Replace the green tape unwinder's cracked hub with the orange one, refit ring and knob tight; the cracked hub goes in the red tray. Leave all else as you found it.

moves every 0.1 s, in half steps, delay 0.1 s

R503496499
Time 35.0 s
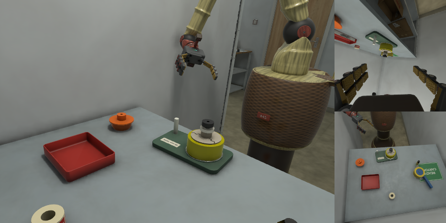C522 R534553473512536408596519520132e572435532

B503501500
B509502500
B517504500
B526506500
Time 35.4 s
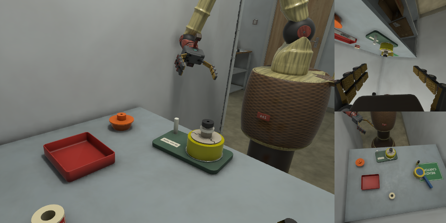C522 R533553471512536408596519520132e571435531

B532507500
B536508499
B538508499
B538508500
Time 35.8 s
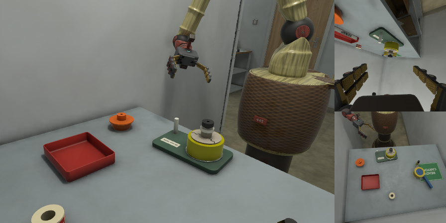C522 R524553459512537408596519520132e563435520

R505496503 B535508500
B529507500
B522505500
B514503500
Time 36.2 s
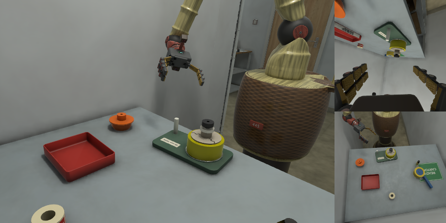C522 R516553447512537408596519520132e555435508

hold
hold
hold
hold
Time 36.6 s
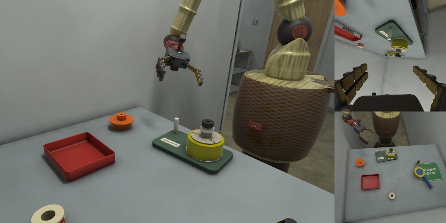C522 R515553446512536408596519520132e553435505

hold
R509496480508494493500
R518490464520488486460
R528488444536484477460
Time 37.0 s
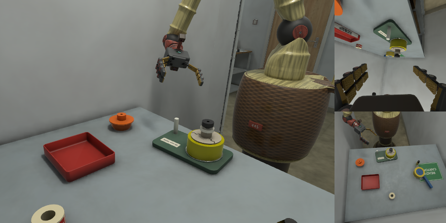C522 R516553443516540410596514524132e553434503

R533486431553482468460
R533486431566488469500
R528488440576498477460
R526488448576512489460
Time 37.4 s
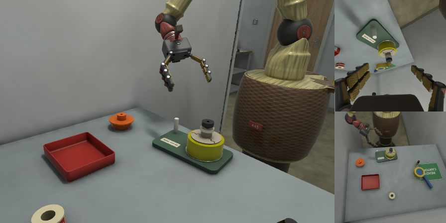C522 R522551430536567435593481532120e560425487

R523486453573522498460
R523488453567528509466
R519488451560532516500
R522488443550536522500
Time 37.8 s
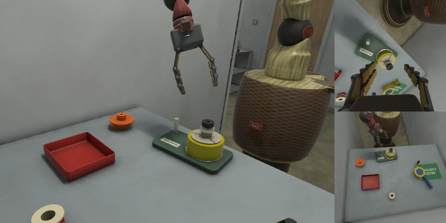C522 R526550421531590468595470507088e574415473

R527488434538538529500
R529492431530536531500
R526510439520528525500
R520532454512520516500
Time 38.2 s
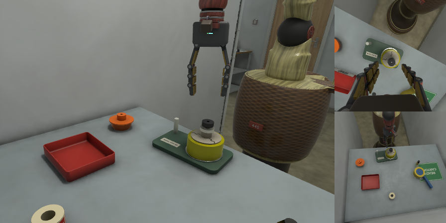C522 R531548407506600493596492474073e588411463

R510540476507510504500
R501532494
R501516503501500498500
hold
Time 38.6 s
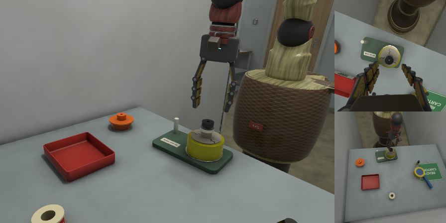C522 R534556400500600500594500465073e587415455

hold
hold
hold
hold
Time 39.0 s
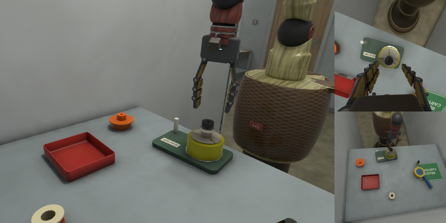C522 R534556400500600500594500466073e587415454

hold
hold
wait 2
R500494504
hold
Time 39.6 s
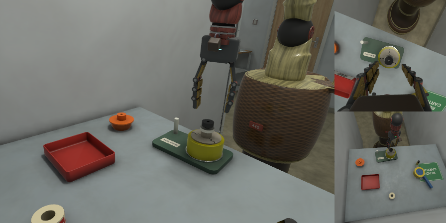C522 R534556400500600500594500465073e587415454

R501494505
hold
hold
R500498504
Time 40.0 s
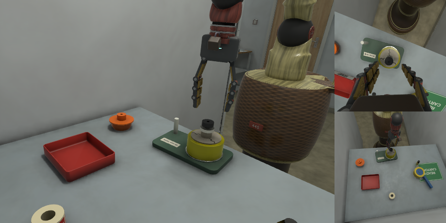C522 R534556401500600500594500465073e587415455

R497504510500502500500
R498512515500502500478
R499528513
R500544507
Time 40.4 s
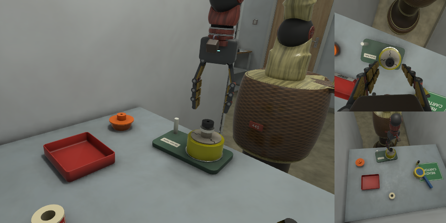C522 R534558402500600500594500465073e587415455

R501548503500498500500
R499540502
R501528503
R502520504
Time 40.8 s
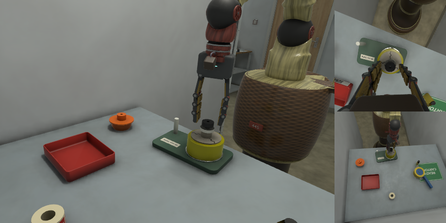C522 R534568402500600501594500465052e582420451

R502510504
hold
hold
R499496502500500500473
hold
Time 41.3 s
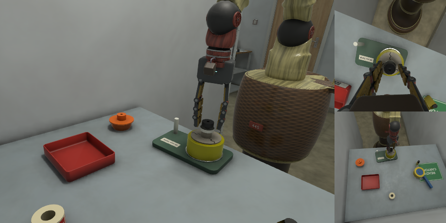C522 R534571402500600500594500465051e581421450

hold
hold
hold
hold
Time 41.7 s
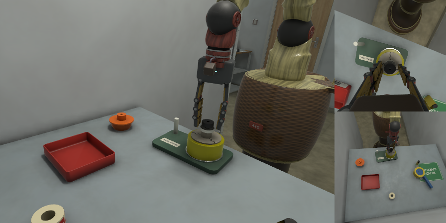C522 R534571402500600501594500465048e581421449

hold
hold
hold
hold
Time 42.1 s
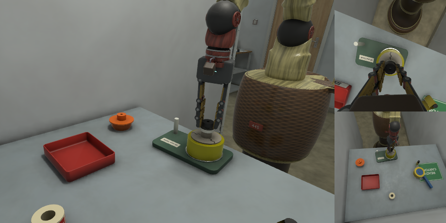C522 R534570402500600501594500465034e581421450

hold
hold
R502496504498454499500
R502496504498408499500
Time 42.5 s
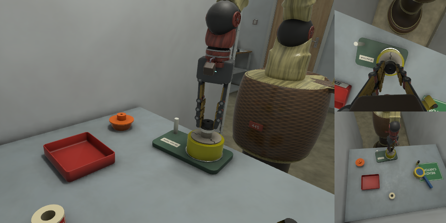C522 R534570402500600501594500465034e581421450

R502496504500388500500
R502496504500386500500
R503496502501386498500
R503496502501386498500
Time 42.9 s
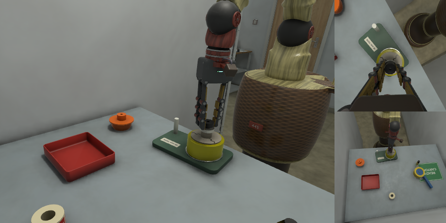C522 R534570402500600500592500538034e581421450

R503496502501388498500
R502496504501388498500
R502496504501388498500
R504496505501386498500
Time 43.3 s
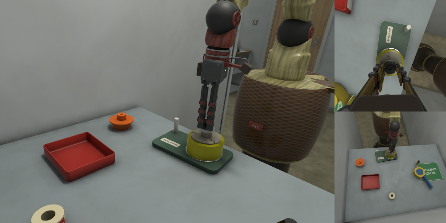C522 R533570402500600500543500590034e581421450

R504496505501386498500
R504496505503388499500
R504496505503388499500
R504496505503388499500
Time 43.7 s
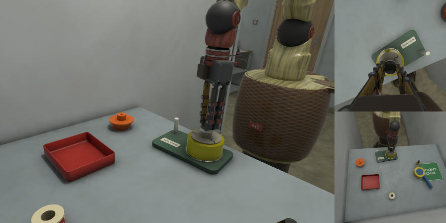C522 R533570402500600500452500588034e582421450

R504496505502388501500
R504496505502388501500
R503496506502386501500
R503496506502386501500
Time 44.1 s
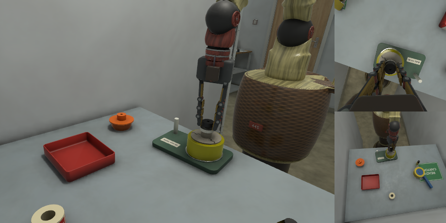C522 R534570402500600499403500524034e582421450

R501496505502388501500
R501496505502388501500
R501496505502388501500
R501496505502388501500
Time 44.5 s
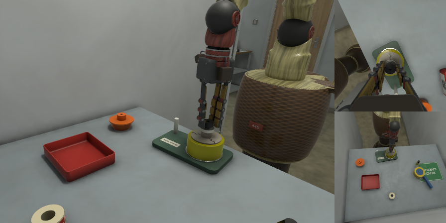C522 R534570402500600500417500444034e582421450

R501496505500386500500
R501496505500386500500
R501496505500388500500
R501496503500396500510
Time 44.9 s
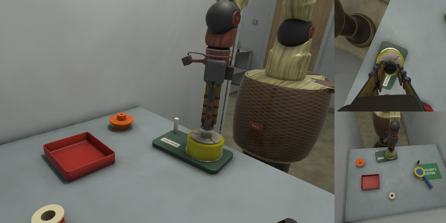C522 R534570402500600500487500401034e582421450

R501496503500434500500
R501496503500476500500
R501496503500496500500
hold
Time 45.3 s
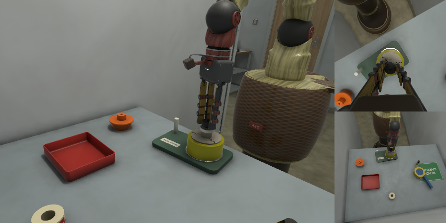C522 R534570402500600500536500407036e582422450

hold
hold
hold
R501496503500546500500
R501496503499592502500
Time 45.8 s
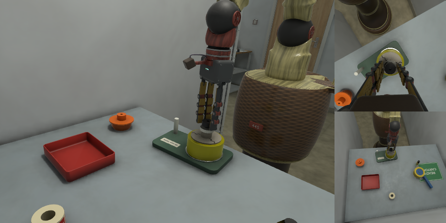C522 R534570402500600500536500407044e582422450

R501496503499610502500
R500498504500612500500
R500498504500612500500
R501498503500612500500
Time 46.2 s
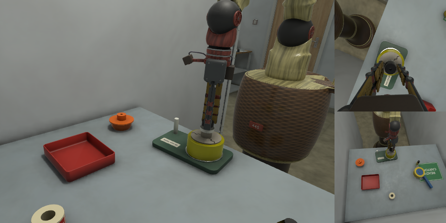C522 R534570402500600500463500407044e582421450

R499496502500612500500
R499496502500612500500
R501496503499612502500
R501496503499612502500
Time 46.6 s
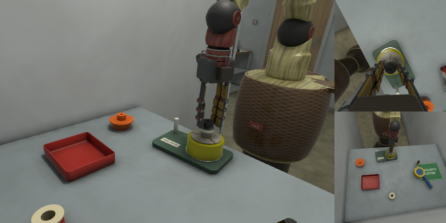C522 R534570402500600501406500466044e582422450

R501496503500612500500
R501498503500612500500
R500498504500610500500
R500498504500610500500
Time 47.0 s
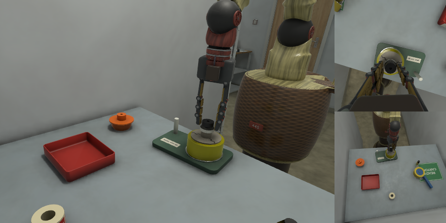C522 R534570402500600501412500547044e582422450

R501496503500612500500
R501496503499612502500
R501496503499612502500
R501498503498612499500
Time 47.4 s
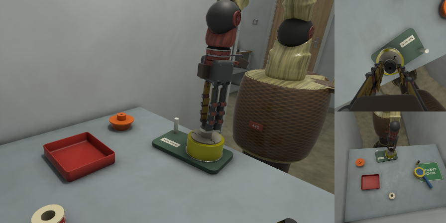C522 R534570402500600501476499597044e582422450

R499496502498612499500
R501496503500612500500
R501496503500610500500
R501498503500610500500
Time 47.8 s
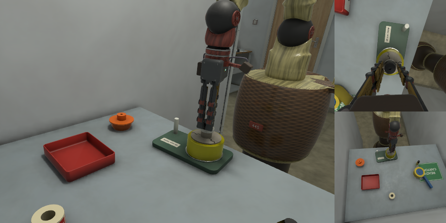C522 R534570402500600500556499583044e582422451

R501498503499612502500
R501498503499612502480
R501496503500612500500
R501496503500604500500
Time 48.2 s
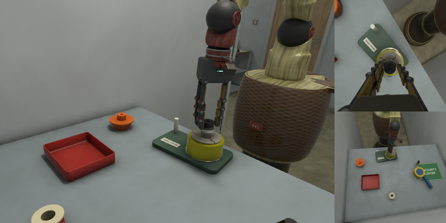C522 R534570402500600500599500515044e582422451

R501496503500564500500
R501496503500524500500
hold
R501498503500492500500
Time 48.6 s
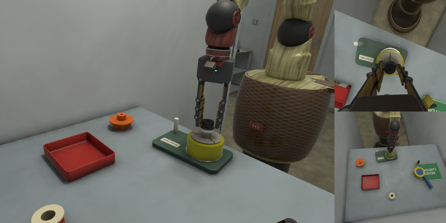C522 R534570402500600500594500466040e582422451

R501498503500452500500
R501498503500412500500
R501498503500392500500
R501498503498388499500
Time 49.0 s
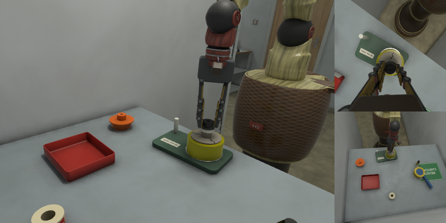C522 R534570402500600500600500498034e582422451

R502498501498388499500
R503498502500388500500
R503498502500388500500
R503498502501388498500
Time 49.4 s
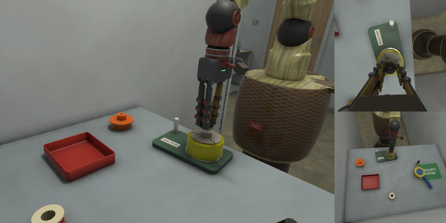C522 R534570402500600500569500573033e582422451

R503498502501388498500
R503498502501388498500
R505498503501388498500
R505498503501388498500
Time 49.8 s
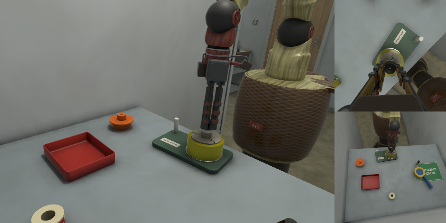C522 R533570402500600500502500600033e583422451

R504498505501388498500
R504498505503388499500
R504498505503388499500
R504498505503390499500
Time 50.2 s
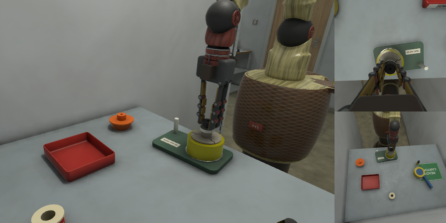C522 R533570402500600500427500569033e583422451

R504498505502388501500
R504498505502388501500
R503498506502388501500
R503496506502388501500
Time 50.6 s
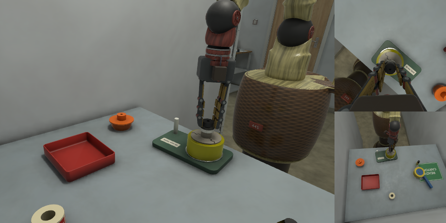C522 R534570402500600500402500482033e583422451

R503496506502388501500
R501496505500388500500
R501496505500388500500
R501496505502390501500
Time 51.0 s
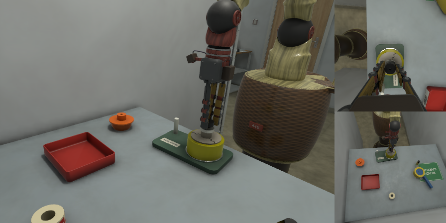C522 R534570402500600500439500421033e583422451

R501496505500390500500
R501496505500396500510
R500496504502434501500
R500496504500476500500
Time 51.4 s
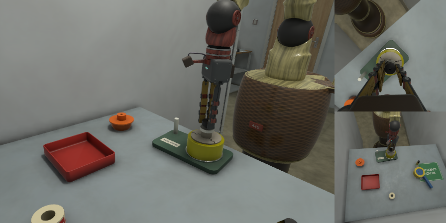C522 R534570402500600500517500401033e583422452

Re482494480
Re481494482
hold
hold
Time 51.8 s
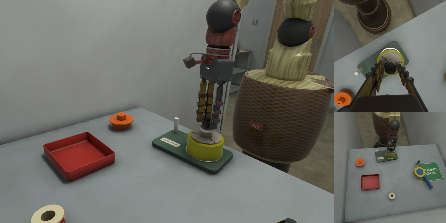C522 R534570403500600500536500407043e583422452

Re482494480
R501498503
Re482494480
hold
R501496503500508500500
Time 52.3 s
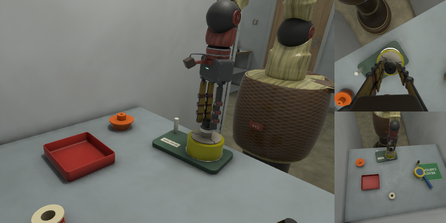C522 R534570402500600500536500407043e583422451

R501496503500546500500
R501496503500588500500
R501498503500608500500
R501498503500610500500
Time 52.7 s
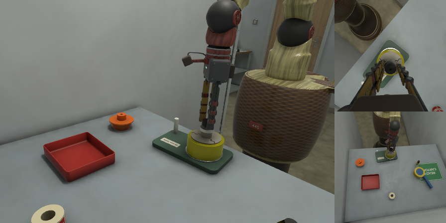C522 R534570402500600500493500400043e583422451

R501498503500612500500
R501496503500612500500
R501496503500612500500
R498496503500612500500
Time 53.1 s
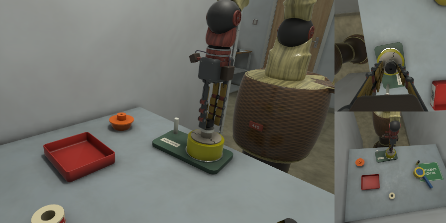C522 R534570402500600500421500438043e583422451

R498498503499612502500
R501498503499612502500
R502496504500610500500
R501494503498610499500
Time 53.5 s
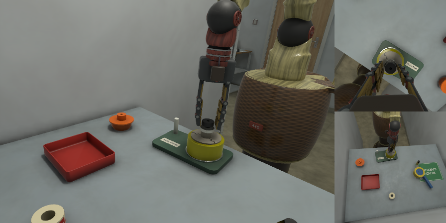C522 R534570402500600500402500518043e583422451

R499496502498612499500
R501498503500612500500
R501498503500612500500
R501496503500612500500
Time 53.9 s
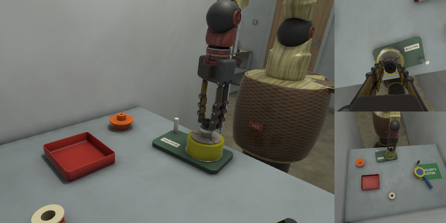C522 R534570402500600500447500585043e583423451

R499496502500612500500
R501496503500612500500
R501498503500610500500
R501496503499610502500
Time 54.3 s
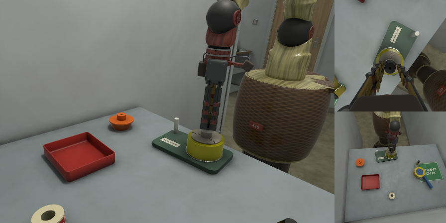C522 R534570402500600501527499596043e583423451

R501496503499612502500
R501496503500612500500
R500498504498612499500
R498498503499612502480
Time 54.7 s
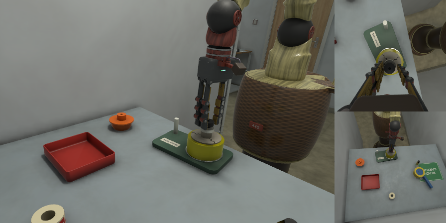C522 R534570402500600501585500553043e583423451

R501496503499612502500
R502496501500604500500
R501496503500564500500
R501498503500522500500
